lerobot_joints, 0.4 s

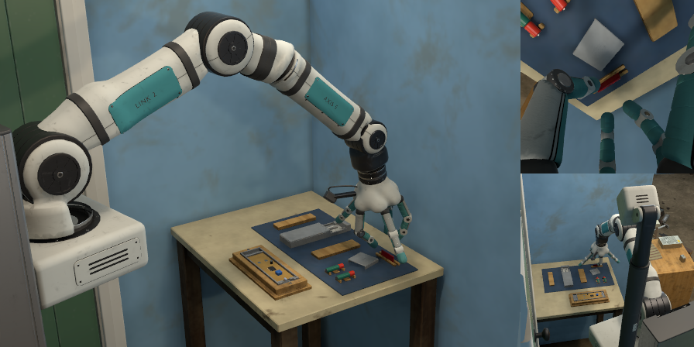R joints 11 60 71 0 36 3, 758 -131 63, 21 -4 -98, 95 -25 22, 40, tips 0 -27 147, 113 -37 129, 17 23 147, -16 23 147, -113 -37 129. Torso joints 740. Camera -486 -1097 828, 63 69 -36, 72 -69 -4
{"j1.pos": 10.8, "j2.pos": 59.8, "j3.pos": 71.4, "j4.pos": 0.4, "j5.pos": 36.2, "j6.pos": 3.4, "grip.pos": 25, "thumb_x.pos": 0.0, "thumb_y.pos": -27.2, "thumb_z.pos": 146.6, "index_x.pos": 113.1, "index_y.pos": -36.9, "index_z.pos": 128.9, "middle_x.pos": 16.5, "middle_y.pos": 22.9, "middle_z.pos": 146.7, "ring_x.pos": -16.2, "ring_y.pos": 22.8, "ring_z.pos": 146.7, "little_x.pos": -113.0, "little_y.pos": -36.8, "little_z.pos": 129.1, "t1.pos": 740.0}

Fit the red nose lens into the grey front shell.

{"j1.pos": 10.6, "j2.pos": 74.5, "j3.pos": 45.5, "j4.pos": 0.0, "j5.pos": 59.5, "j6.pos": 4.3, "grip.pos": 16, "thumb_x.pos": 0.0, "thumb_y.pos": -19.3, "thumb_z.pos": 146.7, "index_x.pos": 112.1, "index_y.pos": -36.9, "index_z.pos": 128.9, "middle_x.pos": 12.5, "middle_y.pos": 16.8, "middle_z.pos": 147.0, "ring_x.pos": -11.7, "ring_y.pos": 16.6, "ring_z.pos": 147.0, "little_x.pos": -112.0, "little_y.pos": -36.7, "little_z.pos": 129.1, "t1.pos": 740.1}
